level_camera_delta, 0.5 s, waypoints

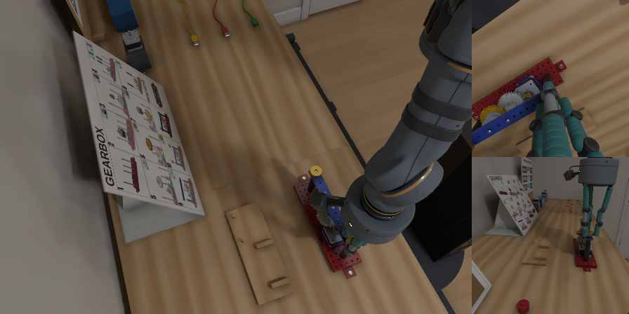R 194 750 227, 0 100 -1, 51 -1 -86, 25. Base. Camera 868, -4 87 49, 100 5 0

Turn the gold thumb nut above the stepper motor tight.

R500500500500615499475 B500500500
